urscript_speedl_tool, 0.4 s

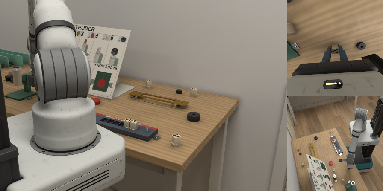R -366 484 1207, 0 100 0, 71 0 -71, 25. Base. Camera 513, 1 35 94, 100 -2 0

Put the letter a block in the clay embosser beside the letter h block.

speedl(in_tool([0.000, -0.001, -0.027, 0.00, 0.00, 0.00]), a=5)
rq_move(255)
set_base([0.000, 0.000, 0.000])
